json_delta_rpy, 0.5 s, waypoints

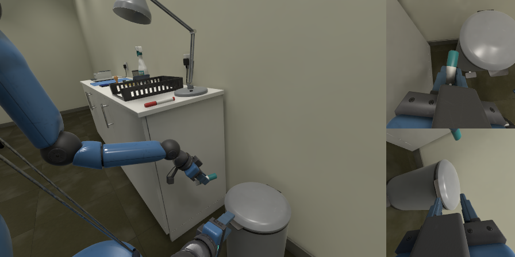R 489 -95 416, 92 27 -30, 31 -1 95, 46. L 558 107 439, 56 -9 -83, -27 -96 -7, 23. Camera 189 -398 933, 52 77 -38, 80 -59 -10

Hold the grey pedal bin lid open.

{"right": {"position": {"x": -0.6, "y": 0.6, "z": -21.7}, "rotation": {"roll": 0.0, "pitch": 0.1, "yaw": 0.0}}, "left": {"position": {"x": -0.1, "y": 0.0, "z": -21.6}, "grip": 0.00}}
